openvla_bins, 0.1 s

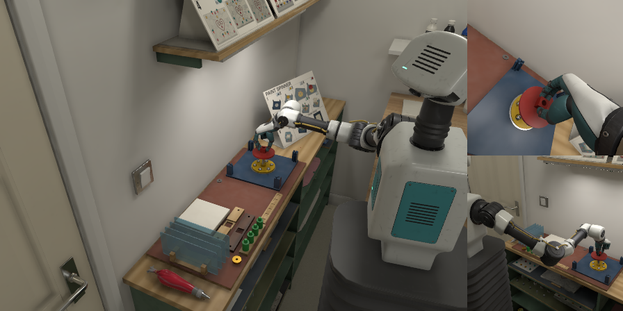R 132 -34 1619, 1 84 54, -89 -24 38, 19, tips 15 29 124, 23 63 125, 6 63 125, -10 42 56, -22 41 51. Base. Camera 970, -1 -84 -54

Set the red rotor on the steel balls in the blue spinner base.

128 130 129 128 128 128 11 128 128 128 128 128 128 128 128 128 128 128 128 128 128 128 128 128 128
